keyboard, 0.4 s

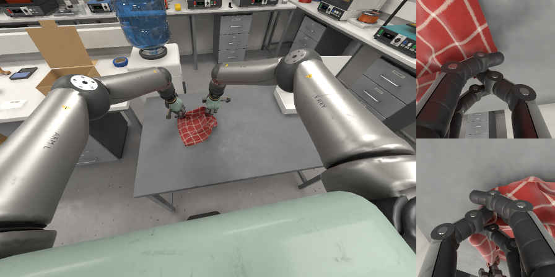R 10 600 624, -14 95 29, 15 31 -94, 0, tips 0 1 140, 23 -9 140, 0 14 149, -23 -11 141. L -175 598 594, 6 96 27, -96 -1 27, 0, tips 0 -4 141, 23 12 140, 0 -15 149, -23 7 141. Base. Head -10 55. Camera 1427, 0 82 57, 100 0 0

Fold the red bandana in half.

R> a2 f4 w7 L> a1 f4 w7
